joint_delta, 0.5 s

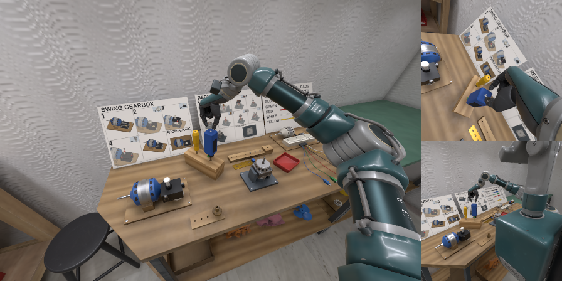R joints 97 41 -72 89 92 -77 6, 600 -86 1097, -1 0 -100, 73 68 0, 9, tips 14 30 124, 15 64 125, 7 44 74, -10 40 66, -21 39 60. Torso joints 625. Base. Head -9 36. Camera 140 -17 1362, 80 -12 -59, -16 -99 0

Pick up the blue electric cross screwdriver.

R500500500500500500500561t500465501i502538500m497537550r496526551l499510538 B500500500
